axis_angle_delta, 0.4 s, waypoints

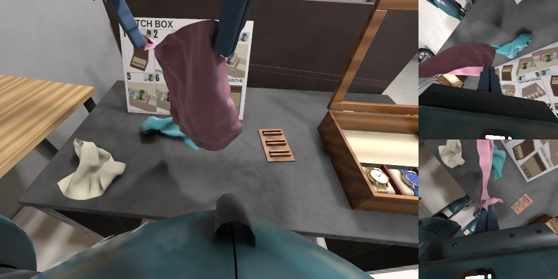R 344 9 344, 12 21 -97, 90 -44 2, 2. L 442 174 307, -6 -34 -94, 74 61 -27, 2. Base. Head 6 49. Camera 107 8 430, 66 7 -75, 10 -100 0

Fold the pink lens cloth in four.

right position: 0.2 0.9 1.8; rotation: -0.05 0.03 1.00 8.0; gripper: 0.0
left position: -1.9 0.1 -2.0; rotation: -0.74 -0.39 -0.54 13.5; gripper: 0.0
base: 0.0 0.0 0.0
head: 0.1 0.0
